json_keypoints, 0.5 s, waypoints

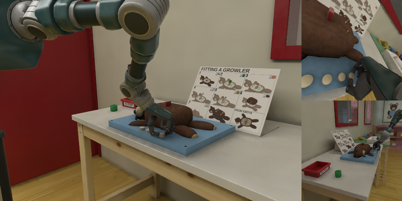R 322 -420 1, -4 -2 -100, 63 -78 -1, 9, tips 18 30 107, 18 63 108, 7 45 63, -10 43 56, -22 42 51. Base. Camera -402 -799 308, 84 50 -20, 50 -86 -2
{"arm": {"points": [327.1, -417.2, 120.6, 313.2, -408.8, 0.9, 331.4, -431.1, 0.7], "thumb": [17.6, 30.3, 106.7], "index": [17.7, 63.1, 108.3], "middle": [6.5, 44.8, 63.3], "ring": [-10.0, 42.7, 56.1], "little": [-22.2, 42.0, 50.8]}, "base": [0.0, 0.0, 0.000]}

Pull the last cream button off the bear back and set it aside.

{"arm": {"points": [327.3, -417.3, 128.2, 309.8, -404.4, 8.5, 335.4, -435.8, 8.2], "thumb": [16.6, 20.6, 106.6], "index": [16.6, 72.8, 107.7], "middle": [6.5, 44.3, 66.8], "ring": [-10.0, 40.7, 57.9], "little": [-21.6, 41.6, 50.8]}, "base": [0.1, 0.1, 0.000]}
